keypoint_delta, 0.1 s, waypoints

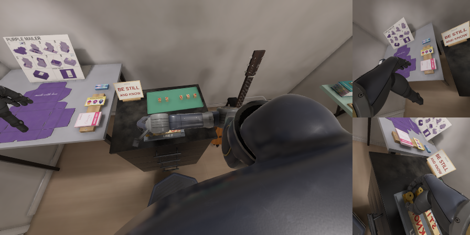R -156 577 275, 0 100 0, -76 0 65, 33, tips 11 23 124, 24 71 125, 6 72 125, -10 40 59, -22 40 53. L -470 301 207, 0 100 0, 51 0 -86, 96, tips 15 12 123, 21 -106 124, 4 -106 125, -13 -107 122, -28 -104 102. Base. Head -31 57. Camera 1442, 0 84 54, 100 0 0

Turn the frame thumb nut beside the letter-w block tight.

R499500499504500498497500503t503499501i499502501m500502500r500501504l500499504 L499500500501500499501500499 B500500500 E502499
